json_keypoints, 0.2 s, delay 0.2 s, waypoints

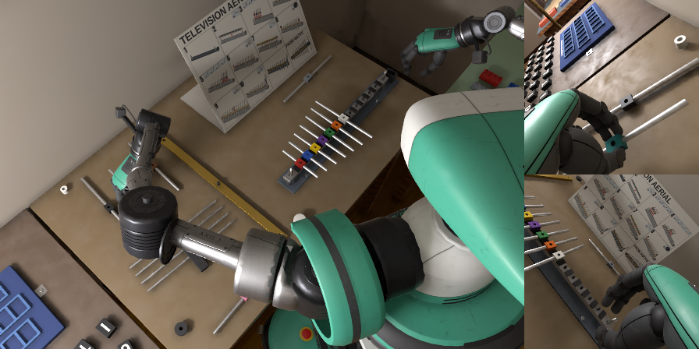R 506 -270 987, 5 7 -100, 62 78 8, 24, tips 15 28 124, 24 67 125, 6 66 125, -10 40 66, -21 39 60. L 483 509 843, -1 3 -100, 51 -86 -3, 13, tips 15 -33 123, 24 -61 125, 6 -62 125, -10 -40 62, -21 -40 56. Base. Camera -100 360 1835, 46 -16 -87, -33 -95 0
{"right": {"points": [500.4, -278.0, 1106.9, 492.4, -287.1, 985.5, 519.6, -253.0, 989.1], "thumb": [15.1, 27.7, 124.4], "index": [23.5, 66.6, 125.5], "middle": [6.5, 66.3, 125.0], "ring": [-9.9, 40.0, 65.8], "little": [-21.1, 38.8, 59.8]}, "left": {"points": [484.0, 505.0, 963.1, 491.2, 494.6, 842.6, 474.1, 523.1, 843.7], "thumb": [15.0, -33.1, 123.4], "index": [23.8, -61.0, 124.9], "middle": [5.7, -61.5, 124.5], "ring": [-9.6, -40.1, 61.7], "little": [-20.9, -39.7, 56.2]}, "base": [0.0, 0.0, 0.000]}

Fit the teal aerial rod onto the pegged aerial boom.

{"right": {"points": [500.0, -278.2, 1106.8, 492.2, -286.8, 985.5, 518.4, -253.6, 988.9], "thumb": [15.1, 28.6, 124.2], "index": [23.5, 66.7, 125.5], "middle": [6.4, 65.7, 125.2], "ring": [-9.9, 40.1, 65.7], "little": [-21.6, 39.7, 58.9]}, "left": {"points": [489.4, 408.8, 999.4, 491.1, 402.9, 879.2, 485.7, 422.9, 879.9], "thumb": [16.9, -47.1, 119.3], "index": [22.8, -54.3, 122.6], "middle": [5.4, -54.5, 121.8], "ring": [-9.6, -41.0, 57.0], "little": [-21.2, -40.8, 52.8]}, "base": [-0.1, 0.1, -0.001]}
